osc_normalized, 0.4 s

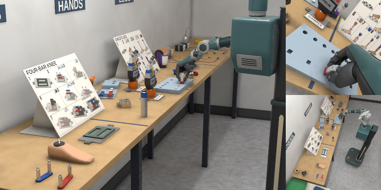R 607 -403 834, 8 2 -100, 98 19 8, 12, tips 15 32 124, 24 59 126, 6 60 125, -10 40 62, -21 39 56. Base. Camera -581 1755 1408, 54 -80 -26, -83 -56 0

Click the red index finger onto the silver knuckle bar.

[0.031, 0.143, 0.226, 0.000, 0.000, 0.000, 1.00, -0.004, 0.006, -0.002, 0.000, 0.000, 0.000, 0.000, 0.000, 0.000, 0.001, 0.002, -0.018, -0.002, 0.001, -0.018, 0.000, 0.000, 0.000]
